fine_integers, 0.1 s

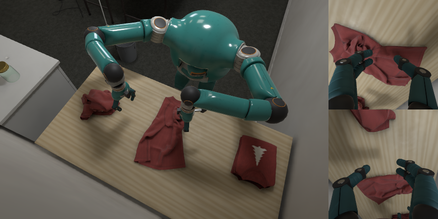R 508 -209 152, -1 0 -100, -99 17 1, 59, tips 0 -39 145, 12 38 147, -12 38 147. L 463 84 119, 3 3 -100, 88 47 4, 47, tips 0 33 146, 12 -32 147, -12 -31 147. Base. Camera 818 139 950, -41 -18 -90, -43 90 1
50799,-20901,15222,20187,-24001,-78,5927,0,-3881,14535,1152,3755,14664,-1152,3758,14659,46337,8439,11917,16096,26812,650,4722,0,3278,14552,1151,-3157,14677,-1152,-3150,14684,0,0,0

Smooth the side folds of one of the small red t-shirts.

50803,-20907,15216,20184,-23999,-79,5997,0,-3960,14537,1151,3721,14669,-1151,3725,14664,49417,9904,12218,14323,27559,574,4882,0,3309,14554,1152,-3187,14678,-1152,-3184,14685,18,-2,0
